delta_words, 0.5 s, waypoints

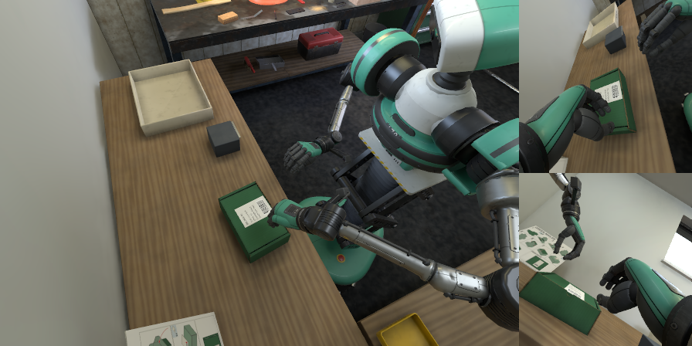R 135 726 507, -69 47 -55, -36 -88 -30, 16, tips 15 31 124, 21 62 125, 4 62 125, -12 63 121, -27 66 109. L 101 705 307, 2 100 2, 74 0 -67, 19, tips 15 -30 124, 21 -64 125, 4 -64 125, -12 -64 121, -27 -66 110. Base. Camera 867, 2 83 56, 100 -3 0

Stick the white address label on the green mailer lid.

R right 0 open 44t500478500i499522500m500522500r500522500l500522500 L left 55 down 39 away 84 open 1t500500500i500500500m500500500r500499500l500499500 B500500500
